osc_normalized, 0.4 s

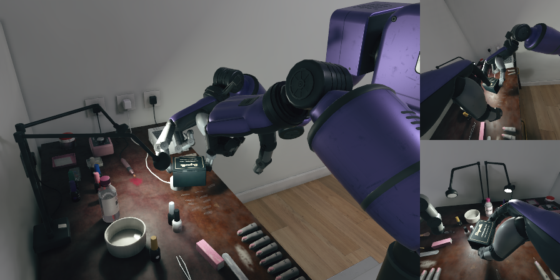R 628 -456 129, 23 58 -79, 93 -36 1, 96, tips 26 21 218, 41 143 220, 11 143 219, -17 75 98, -39 73 89. L 557 -282 240, -13 -26 -96, -47 87 -17, 65, tips 26 -19 218, 27 -144 219, 11 -76 130, -17 -70 116, -37 -68 104. Camera 938 293 644, -41 -79 -46, -89 45 2

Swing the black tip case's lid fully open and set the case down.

[-0.157, 0.131, 0.021, 0.005, 0.000, 0.422, 0.04, 0.011, 0.001, -0.001, 0.000, 0.000, 0.000, 0.000, 0.000, 0.000, 0.000, 0.000, 0.000, 0.000, 0.000, 0.000, 0.004, -0.245, -0.033, 0.223, -0.127, -0.143, 0.23, 0.000, 0.000, 0.000, 0.000, 0.000, 0.000, 0.000, 0.000, 0.000, 0.000, 0.000, 0.000, 0.000, 0.000, 0.000]
